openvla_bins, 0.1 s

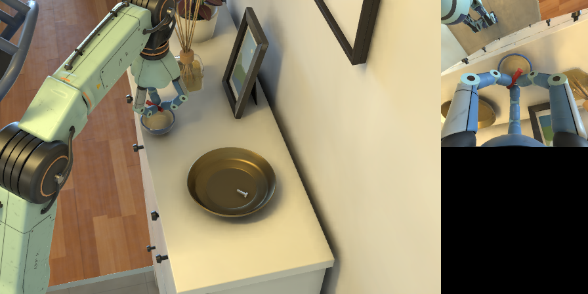R -126 -79 1294, -1 67 74, 60 -59 54, 10, tips 0 -14 132, 10 6 131, -11 7 132. Camera 964, 1 -67 -74

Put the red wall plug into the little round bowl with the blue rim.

128 129 129 128 128 128 0 128 128 128 128 128 128 128 128 128
